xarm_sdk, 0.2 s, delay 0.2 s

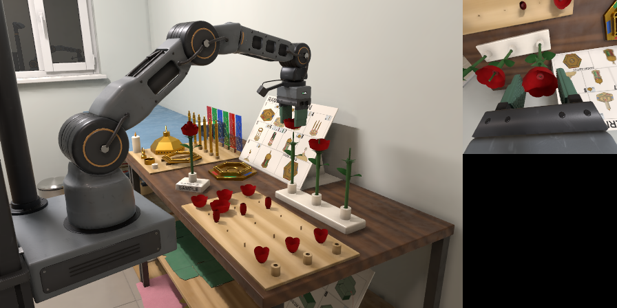R 648 0 255, 1 0 -100, 13 99 0, 56. Base. Camera -167 -760 476, 58 76 -28, 79 -61 -2
arm.set_servo_cartesian([648.5, -0.3, 255.1, 180.0, 0.3, 172.3])
arm.set_gripper_position(503)
base.move(0.0, 0.0, 0.0)

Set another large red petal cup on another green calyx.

arm.set_servo_cartesian([649.0, -1.5, 244.7, 180.0, 0.3, 172.3])
arm.set_gripper_position(471)
